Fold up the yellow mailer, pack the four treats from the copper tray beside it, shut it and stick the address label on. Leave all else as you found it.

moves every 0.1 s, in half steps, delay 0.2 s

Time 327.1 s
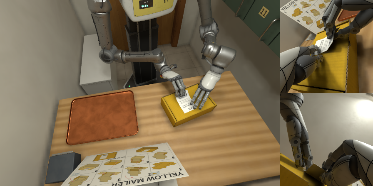C558 R541667346530553421519415450000t518547633i525558635m507560634r489553631e435658423 L570679351497600496556505583040t531393599i529344604m505330605r481343604e599651456

Rt494511496 L498528504t499503504m499505506r500501502
Rt494511495
Rt494511495 Lt498508509i500503504m499506508r500504505
R499498497506502500500t496507497i499496498m500498499 Lt498509511m499510512
R502496494517502505500t499501500i500499500m500499500 Lt497510512i500505505m499511513r500505506
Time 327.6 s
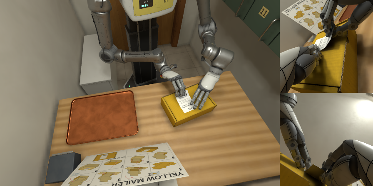C558 R542667346530553421519415450000t518546633i525558635m507560634r489553631e435658423 L570681352494599491556511582038t532390594i529342601m505329602r481340601e598652459

R505494493529500510500t500499500i500501500m500501500r500501500 Li500505505m499509511r500505506
R504492491534498512500i500501500 Lm499509511r501505506
R505492489535498510500t500499500i500501500m500502500r500501500 Lt497510512i501504505m499510511r501505506
R505494489535500510500t500499500i500502500r500502500 Lt497511513m499511512r501506506
R505494489536500513500t499495500i500504500m500504500r500505500 Lt497511513m499512513
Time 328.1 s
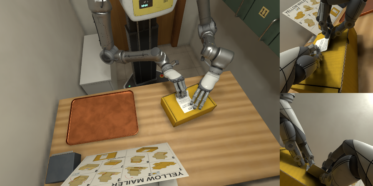C558 R542667345525572436525431432000t518545633i525560635m507561635r489554631e437658418 L570680351494599490556511582038t532392596i529344603m505330605r480342604e598652459

R503496488536498513500t498488500i500508500m500508500r500511500e519492432 L500524504t497511513i501504504m499511512r501505506
R503498488534498512500t497483501i500509501m500509501e517486423 Lt497512513m499511512
R503500488534500512500t497482501m500506501r500510500e525488434 Lt497512513m500512513
R502502490536500513500t497482502r500507501e532490453 Lt497513514
R502504490536500513500t497482502e547498487 Li501503504m500512514r502505505
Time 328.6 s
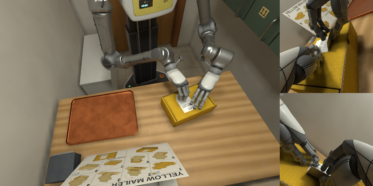C558 R543667343517591461531458415016t517538632i525569635m507570635r489566631e443656403 L570680351494599490556512582038t531393597i529346605m504332607r480343605e598652459

R505500489534498512500t500498501r500503500e584512558 Lt496513515m500513514
R504502491534498512500t501506501e623514616 Lt496515516i501503503m500514515r502503503
R500506496530500510500t501508500e619500601 Lt496515516i501502502m500512513r502504504
R499506497519500506500e569494548 Lt496514515m500513513r502503503
R499502497507500503500 Lt496516516
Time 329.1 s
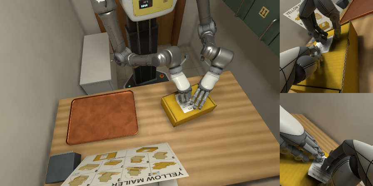C558 R544668342508599492535490407026t515528635i525570636m507571636r489571631e465657416 L569680351494599490556512582037t531393598i529347606m504333608r480345606e598652459

Lt496515515i501501501m500513513
Lt496516516m500514514
R498500499 Lt496517517m500515515r502502503
Lt496516516
Li501500500m501516515r502502502
